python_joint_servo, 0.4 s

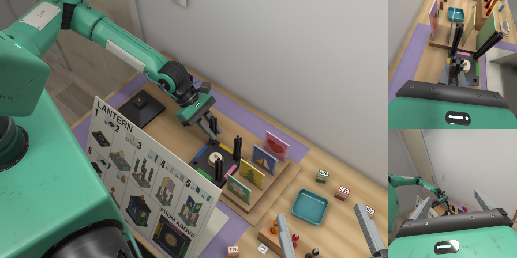R joints -4 44 43 133 -58 72 -30, 394 -329 472, 47 88 -7, 88 -47 1, 110. L joints 60 51 -92 114 -108 28 -14, 495 79 93, 19 -71 -68, -96 -27 0, 15. Torso joints 695. Camera 145 -396 1035, 28 47 -84, 82 -57 -5
right.servo_j([-0.062, 0.763, 0.753, 2.325, -1.020, 1.248, -0.521])
right.gripper.move(0.110)
left.servo_j([1.046, 0.890, -1.614, 1.995, -1.878, 0.495, -0.251])
left.gripper.move(0.015)
torso.move(0.695)

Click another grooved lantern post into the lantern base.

left.servo_j([1.025, 0.879, -1.619, 1.972, -1.885, 0.478, -0.265])
left.gripper.move(0.000)
